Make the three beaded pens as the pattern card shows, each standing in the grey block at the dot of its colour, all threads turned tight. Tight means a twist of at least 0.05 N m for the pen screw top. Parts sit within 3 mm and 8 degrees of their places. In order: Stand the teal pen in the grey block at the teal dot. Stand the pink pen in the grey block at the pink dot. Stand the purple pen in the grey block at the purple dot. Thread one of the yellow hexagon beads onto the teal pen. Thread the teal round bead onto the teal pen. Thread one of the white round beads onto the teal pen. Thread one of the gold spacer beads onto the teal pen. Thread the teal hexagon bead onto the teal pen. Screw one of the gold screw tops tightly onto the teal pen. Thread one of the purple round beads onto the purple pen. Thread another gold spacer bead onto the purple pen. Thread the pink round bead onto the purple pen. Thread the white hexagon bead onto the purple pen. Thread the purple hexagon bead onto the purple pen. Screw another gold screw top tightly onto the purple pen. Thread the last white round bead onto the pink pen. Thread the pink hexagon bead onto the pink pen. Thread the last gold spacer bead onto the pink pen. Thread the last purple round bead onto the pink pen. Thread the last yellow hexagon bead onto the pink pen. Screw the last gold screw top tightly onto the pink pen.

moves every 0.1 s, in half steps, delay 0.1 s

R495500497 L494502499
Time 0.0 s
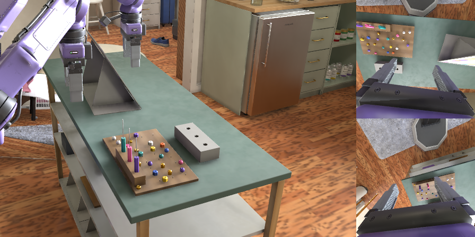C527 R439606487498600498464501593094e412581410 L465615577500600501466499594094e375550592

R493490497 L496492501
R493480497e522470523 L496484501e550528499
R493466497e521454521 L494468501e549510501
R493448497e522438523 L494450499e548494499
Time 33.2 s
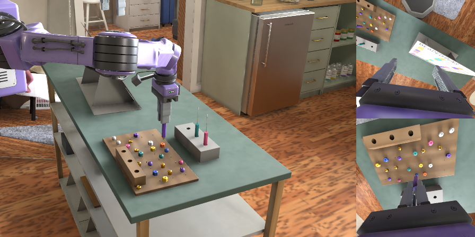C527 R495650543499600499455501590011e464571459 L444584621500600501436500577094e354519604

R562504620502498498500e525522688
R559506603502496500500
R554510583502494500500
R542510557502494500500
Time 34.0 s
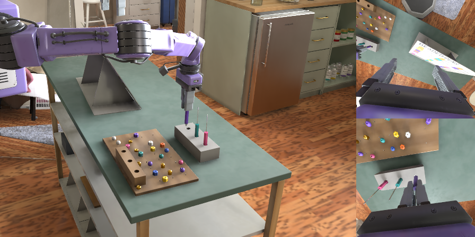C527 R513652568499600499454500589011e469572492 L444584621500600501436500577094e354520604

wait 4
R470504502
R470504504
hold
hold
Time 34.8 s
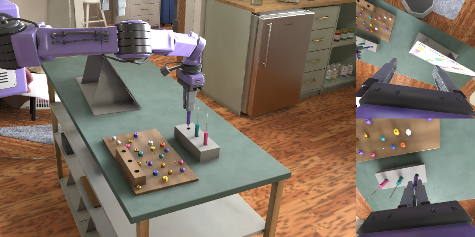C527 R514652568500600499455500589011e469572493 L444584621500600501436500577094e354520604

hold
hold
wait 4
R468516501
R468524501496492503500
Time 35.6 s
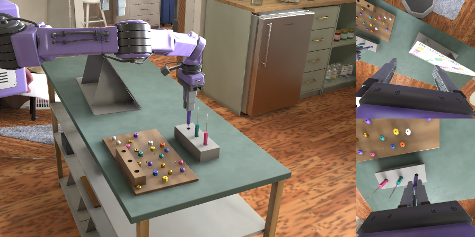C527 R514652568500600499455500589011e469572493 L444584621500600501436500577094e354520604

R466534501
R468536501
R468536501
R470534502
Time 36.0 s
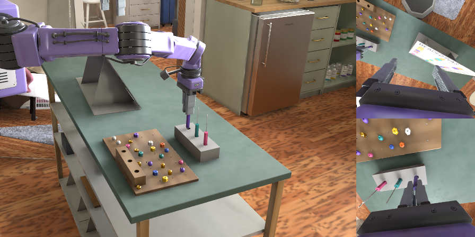C527 R514656568500600499455501589012e469574495 L444584621500600501436500577094e354520604

R466534501
R466536501
R466536501
R466532501
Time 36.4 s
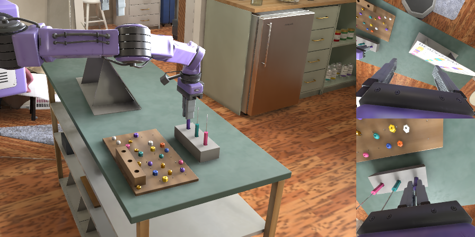C527 R514660569500600499455501589012e469575496 L444584621500600501436500577094e354520604

hold
hold
hold
hold
R465508499498490502511
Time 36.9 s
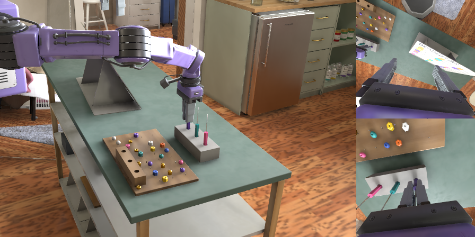C527 R514663569500600499455501589012e469577497 L444584621500600501436500577094e354520604

hold
R464508501
hold
R464498505
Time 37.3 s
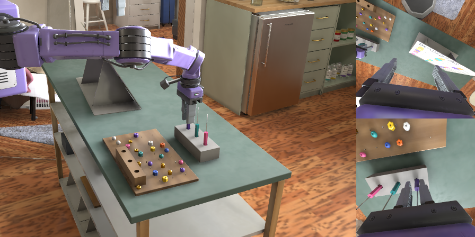C527 R514663568500600499454501589023e469577496 L444584621500600501436500577094e354520604

R466488503e492528554
R459476494498494502500e495516533
R445468480498496502500e499506506
R427474458498496500500e501496482
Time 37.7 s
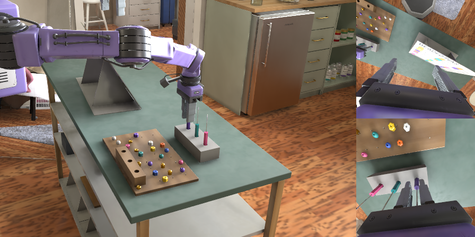C527 R514661568500600499454501589023e469576495 L444584621500600501436500577094e354520604

R414492434500496500500
R399518417
R394534406500494502500
R401546405500494502500e496520446
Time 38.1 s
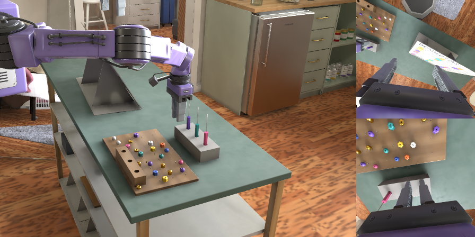C527 R504659560501600499454501589023e469573482 L444584621500600500436500577094e354520604

R416554409500494502500
R435556427
R454550446
R471538466
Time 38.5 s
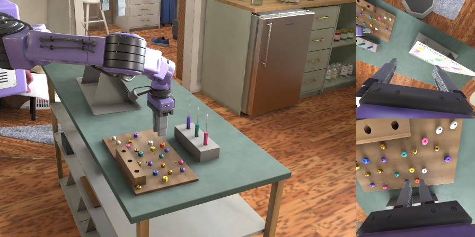C527 R490666547500600500451500587023e467575468 L444584620500600500436500577094e354520604

hold
hold
hold
hold
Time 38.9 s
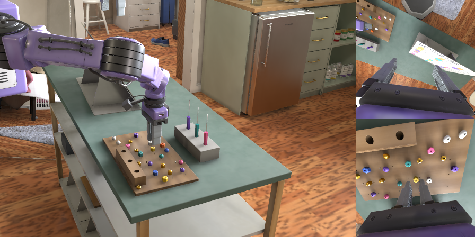C527 R486671543500600500451500587023e466576466 L444584621500600501436500577094e354520604

hold
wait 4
R497518494
R497532494
R497540494
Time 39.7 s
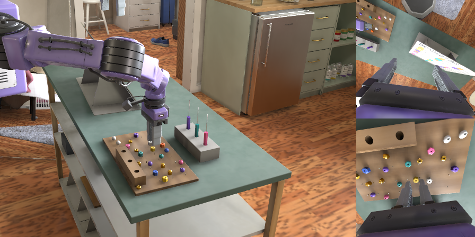C527 R486672543500600500451500587023e466576466 L444584621500600501436500577094e354520604

R497536494
R497526494
R497516494
R497508494
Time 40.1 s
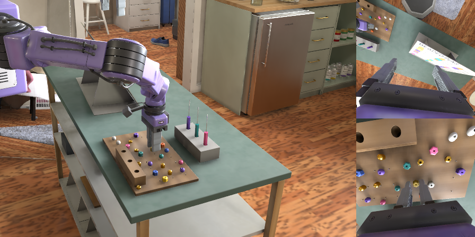C527 R486678543500600500451500587023e467578468 L444584621500600501436500577094e354520604

R497504494
hold
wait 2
R497502494500500500489
hold
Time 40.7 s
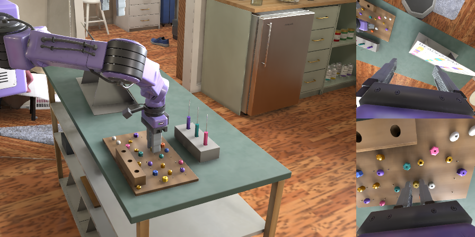C527 R486678543500600500451500587023e467578468 L444584621500600501436500577094e354520604

hold
hold
R497498494
R497492494498500498496
R499476496
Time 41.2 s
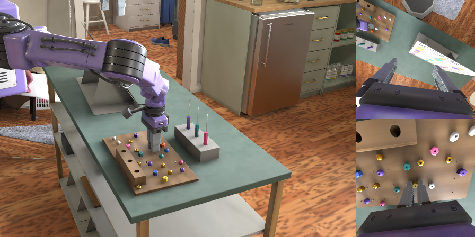C527 R486678543500600500451500587014e467578468 L444584621500600501436500577094e354520604

R504454497e506496525
R518432501500502500500
R538414509
R555406514
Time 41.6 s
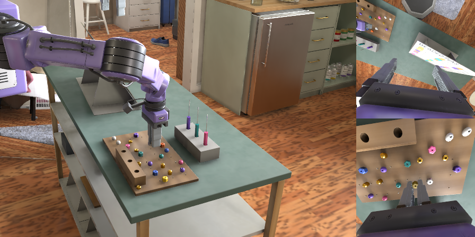C527 R487672544500600500451500587014e467576466 L444584621500600501436500577094e354520604

R567402519498502500500
R574402522498502500500e514482571
R574402522498504500500
R576404521
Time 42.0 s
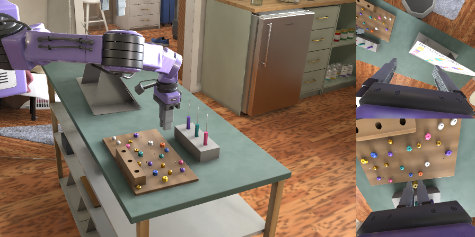C527 R497657547500600500452500588014e467571467 L444584621500600501436500577094e354520604

R578408523
R576424525
R571448530
R557472528498498500500
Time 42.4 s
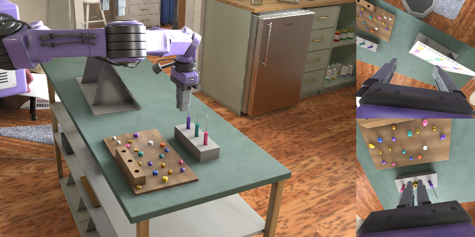C527 R510642551499600500453500588014e468567474 L444584621500600501436500577094e354520604

R539490521
R520500511
R503504504
hold
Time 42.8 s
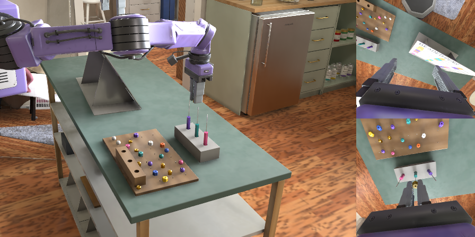C527 R520638555499600499454500589014e468566482 L444584621500600501436500577094e354520604

R482504501500494500500
hold
hold
hold
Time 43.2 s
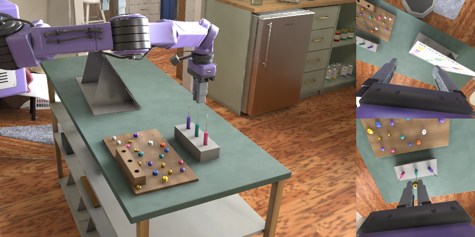C527 R522638555500600500455500589014e468567483 L444584621500600501436500577094e354520604

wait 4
R474512502
R474520502
R476528501e503532564
R476528501e503534562
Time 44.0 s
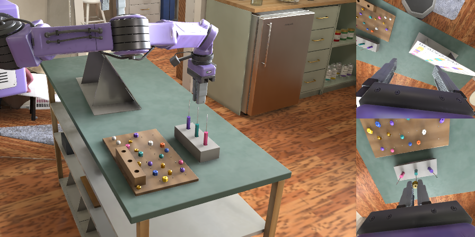C527 R521640555500600500454500589014e469567483 L444584621500600501436500577094e354520604

R476528501e503534562
R476528501e503532564
R476530501e503534566
R476542499
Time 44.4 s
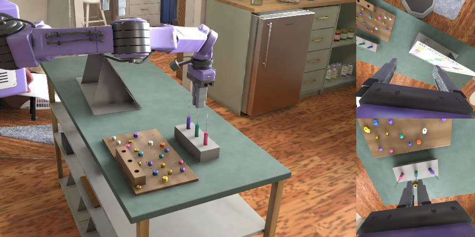C527 R522642555500600500455500589014e469569483 L444584621500600501436500577094e354520604

R476562499
R476580501496492503507
R476584503497492505505
R476576503
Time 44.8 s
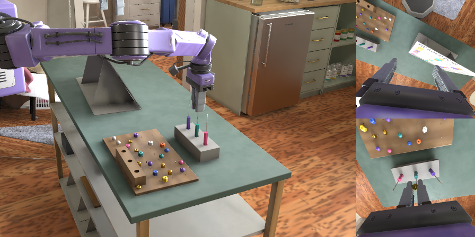C527 R521648555500600500454500589014e469571484 L443584621500600501436500577094e354520604

R473550506500494502500
R471534506
R471522506
hold
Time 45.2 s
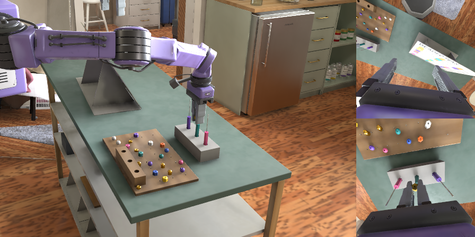C527 R522657555500600500455500589014e469575486 L444584620500600501436500577094e354520604

hold
hold
hold
hold
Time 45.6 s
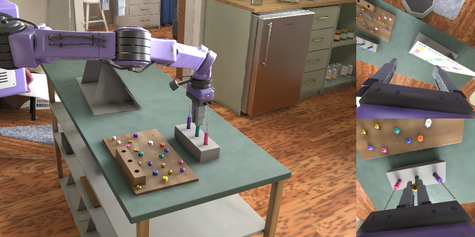C527 R522658555500600500455500589014e469575486 L444584620500600501436500577094e354520604

R472504502
R473504498
hold
hold
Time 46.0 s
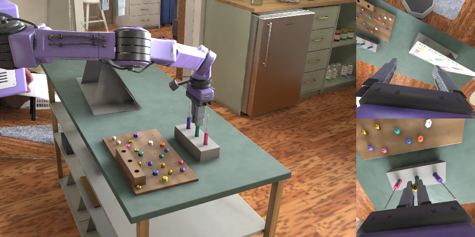C527 R522658554500600500455500589014e469575485 L444584621500600501436500577094e354520604

hold
hold
R474502502498494502510
hold
